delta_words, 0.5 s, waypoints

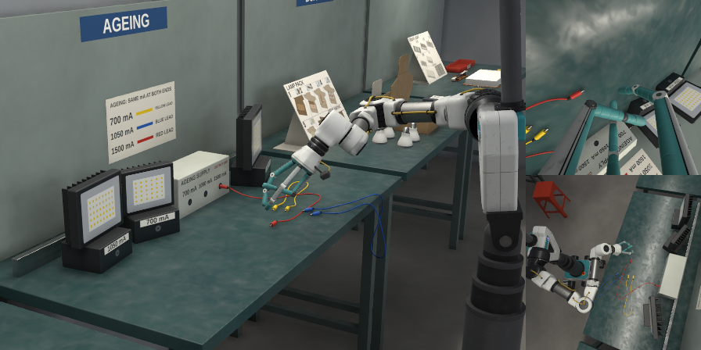R 27 726 2008, -62 77 -16, -75 -64 -19, 46, tips 0 53 154, 15 9 199, -16 9 200. Base. Camera 811, 0 30 95, 100 -1 0

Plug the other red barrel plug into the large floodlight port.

R right 21 down 11 away 68 ccw 32t500500501i500500500m499500499 B500500500
